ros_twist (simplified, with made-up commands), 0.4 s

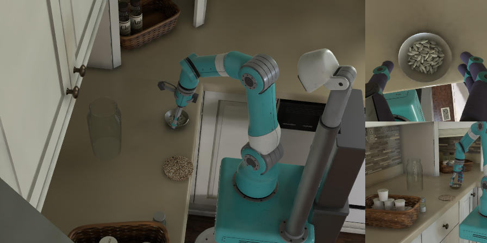R 334 -175 38, 17 -3 -98, -14 -99 0, 91, tips 0 -53 123, 10 52 123, -10 52 123. Camera 231 1168 1533, 4 -66 -75, -99 -11 4

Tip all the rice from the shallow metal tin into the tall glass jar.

twist: {linear: {x: 0.007, y: -0.002, z: -0.038}, angular: {x: 0.00, y: 0.00, z: 0.00}}
gripper: {position: 0.081}
thumb: {thumb_x: 0.000, thumb_y: 0.011, thumb_z: 0.002}
index: {index_x: 0.000, index_y: -0.007, index_z: 0.002}
middle: {middle_x: 0.000, middle_y: -0.007, middle_z: 0.002}
